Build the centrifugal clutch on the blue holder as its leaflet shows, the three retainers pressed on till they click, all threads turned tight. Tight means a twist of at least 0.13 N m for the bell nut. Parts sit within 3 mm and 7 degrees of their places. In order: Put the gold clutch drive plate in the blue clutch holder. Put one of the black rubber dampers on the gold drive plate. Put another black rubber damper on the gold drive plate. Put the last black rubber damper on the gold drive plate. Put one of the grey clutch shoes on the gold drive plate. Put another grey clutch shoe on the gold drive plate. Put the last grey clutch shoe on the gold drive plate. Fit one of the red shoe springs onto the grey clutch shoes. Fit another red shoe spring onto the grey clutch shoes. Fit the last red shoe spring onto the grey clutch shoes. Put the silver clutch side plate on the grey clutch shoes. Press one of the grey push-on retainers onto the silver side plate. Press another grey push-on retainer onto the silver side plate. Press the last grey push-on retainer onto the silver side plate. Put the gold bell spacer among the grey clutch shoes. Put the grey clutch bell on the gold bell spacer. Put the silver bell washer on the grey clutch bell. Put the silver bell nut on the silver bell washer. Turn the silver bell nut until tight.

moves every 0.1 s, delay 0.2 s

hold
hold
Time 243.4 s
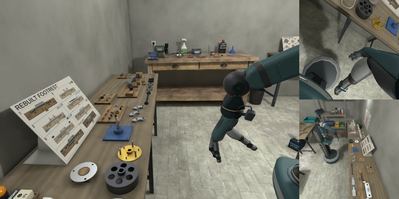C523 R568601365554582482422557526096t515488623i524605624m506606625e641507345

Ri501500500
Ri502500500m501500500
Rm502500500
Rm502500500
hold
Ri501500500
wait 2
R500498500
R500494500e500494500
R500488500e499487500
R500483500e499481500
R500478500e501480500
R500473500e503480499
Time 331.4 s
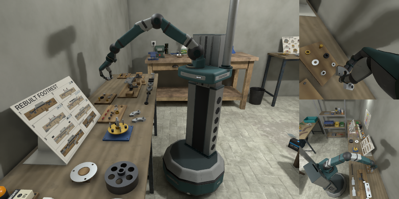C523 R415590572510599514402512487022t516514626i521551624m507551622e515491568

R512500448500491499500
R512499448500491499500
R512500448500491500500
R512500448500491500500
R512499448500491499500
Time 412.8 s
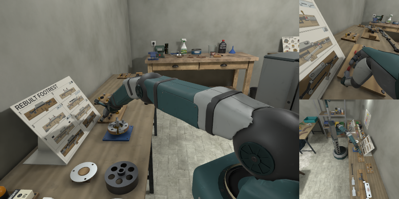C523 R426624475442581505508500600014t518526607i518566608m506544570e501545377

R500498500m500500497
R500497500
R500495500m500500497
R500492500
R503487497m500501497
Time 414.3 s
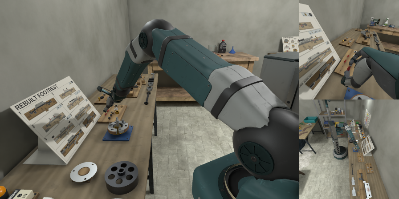C523 R439600459443582505507499600014t518526607i518566608m506545563e507505369

R517482476
R519487475499500498500
R520491473
R521495472
R521498472500499498500
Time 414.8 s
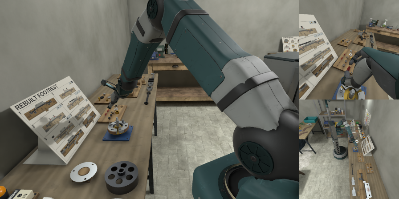C523 R450591446445584504507499600014t518526607i518566608m506545563e514489360

R521499472
R521500472499500498500
R521500472
R521500473
R521500473500500498500
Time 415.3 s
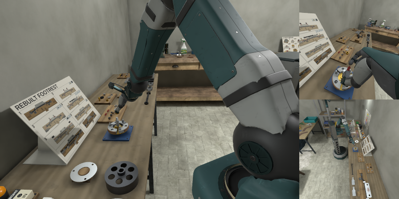C523 R461591433447585504507499600014t518526607i518566608m506545563e518482354

R521500472
R521500472499500498500
R520500472
R518500476
R516500480500500499500
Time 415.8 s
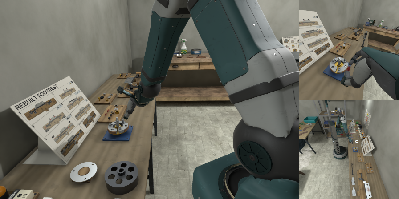C523 R474591417449586504507500600014t518526607i518566608m506545563e525473345

R512500484
R508501488
R504501494499500499500
hold
hold
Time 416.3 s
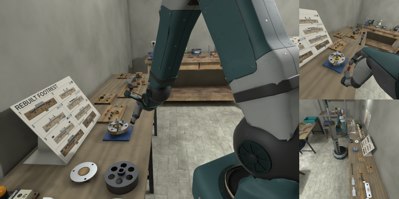C523 R480591409450587504507500600014t518526607i518566608m506545563e528470341

hold
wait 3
B500500502
B499500508
B497500518
B495500528
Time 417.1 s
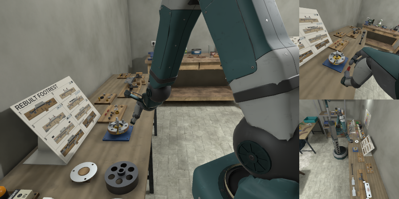C523 R479591409451587503506500600014t518526607i518566608m506545563e528470340

R500499499 B494500537
B493500545
B492500553
B491499560
R500500500 B490499566
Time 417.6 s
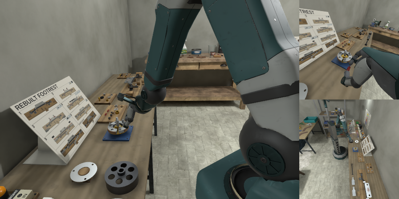C523 R470591399451587497493500600014t518526607i518566608m506545563e527470337

B489499570
B488499575
R500500500501499500500 B488499579
B487499580
R499500499500500500500 B487499582
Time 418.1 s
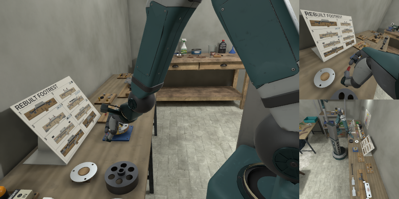C523 R456591375453587484468500595014t518526607i518566608m506545563e527470330

B487499582
B487499581
B488499579
B488499575
R500500500 B489499571
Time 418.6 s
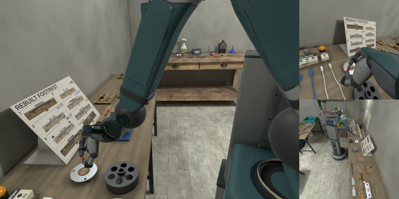C523 R447591344460587471440500580014t518526607i518566608m506545563e529470322

B490499566
B491499560
B492499552
R500500500 B493499544
B494500536
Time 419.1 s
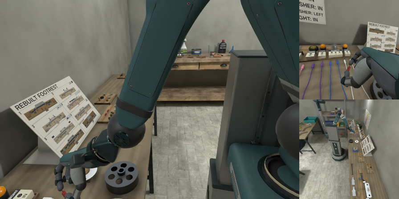C523 R447591319468587463423499564014t518526607i518566608m506545563e531470317

R500500500 B496500527
B497500518
R500500500 B498500509
R500500501 B497500502
B493500500
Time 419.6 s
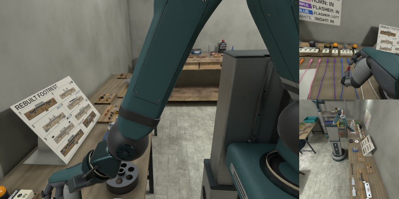C523 R450591306473587459416499554014t518526607i518566608m506545563e533470315

B485500499
B477500499
B470500499
B463500499
B456500499
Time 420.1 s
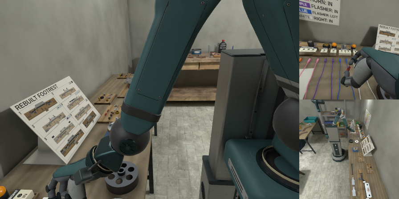C523 R451591314473587459416499554014t518526607i518566608m506545563e534470324

B451500499
B446500499
B441500499
B436500499
B433500499
